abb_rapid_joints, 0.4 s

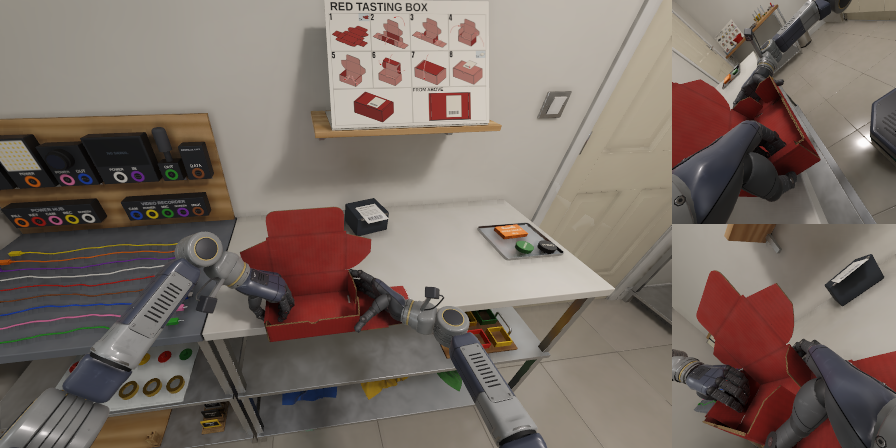R joints 57 26 -63 76 108 -52 -6, 537 -90 864, -2 99 -15, 100 3 5, 96, tips 15 -31 111, 21 125 111, 4 125 112, -12 121 113, -28 118 92. L joints 30 57 -58 72 79 -86 -59, 521 90 850, 0 0 -100, -2 100 0, 18, tips 16 -30 124, 21 -63 125, 4 -64 125, -13 -62 122, -28 -63 109. Torso joints 519. Base. Head -7 36. Camera 116 -9 1397, 81 -10 -58, -12 -99 0
T_ROB_R: MoveAbsJ [57.4,25.6,-63.3,75.8,107.9,-51.6,-6.0], vmax, fine, tool0;
T_ROB_R: g_MoveTo 96.0;
T_ROB_R: Set_thumb [15.3,-31.3,111.0];
T_ROB_R: Set_index [21.3,124.9,110.7];
T_ROB_R: Set_middle [3.9,125.4,111.9];
T_ROB_R: Set_ring [-12.3,120.6,112.8];
T_ROB_R: Set_little [-28.0,117.8,91.5];
T_ROB_L: MoveAbsJ [29.5,56.7,-57.6,72.2,79.1,-86.2,-58.9], vmax, fine, tool0;
T_ROB_L: g_MoveTo 18.3;
T_ROB_L: Set_thumb [15.6,-29.9,123.8];
T_ROB_L: Set_index [21.2,-62.9,124.6];
T_ROB_L: Set_middle [4.4,-63.5,125.0];
T_ROB_L: Set_ring [-12.5,-62.1,121.6];
T_ROB_L: Set_little [-28.0,-62.8,109.4];
Set_torso [519.1];
Set_base [0.0,0.0,0.0];
Set_head [-6.9,35.6];

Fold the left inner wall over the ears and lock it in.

T_ROB_R: MoveAbsJ [56.1,24.2,-62.1,72.8,111.3,-52.5,-7.5], vmax, fine, tool0;
T_ROB_R: Set_thumb [14.9,-28.0,113.0];
T_ROB_R: Set_index [21.1,122.9,111.9];
T_ROB_R: Set_ring [-12.4,121.5,112.9];
T_ROB_R: Set_little [-28.6,117.7,91.6];
T_ROB_L: MoveAbsJ [29.5,56.8,-57.5,71.9,79.2,-86.2,-59.2], vmax, fine, tool0;
T_ROB_L: g_MoveTo 0.0;
T_ROB_L: Set_thumb [17.0,-53.4,115.3];
T_ROB_L: Set_index [20.2,-52.9,121.3];
T_ROB_L: Set_middle [4.4,-58.6,123.2];
T_ROB_L: Set_ring [-12.5,-58.8,120.7];
T_ROB_L: Set_little [-27.9,-62.8,109.4];
Set_torso [518.1];
Set_base [0.0,-0.1,0.0];
